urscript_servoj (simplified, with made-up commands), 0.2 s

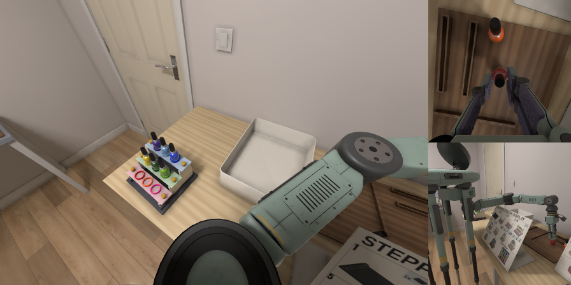R joints 49 100 93 56 80 83 -2, 363 -688 884, -4 -17 -98, -97 23 0, 25. Torso joints 618. Base. Camera 236 4 1347, 69 3 -73, 5 -100 0
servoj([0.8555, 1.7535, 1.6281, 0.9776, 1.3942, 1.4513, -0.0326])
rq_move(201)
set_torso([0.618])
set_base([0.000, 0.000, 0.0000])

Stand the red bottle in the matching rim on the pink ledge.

rq_move(255)
set_base([0.000, 0.000, -0.0003])
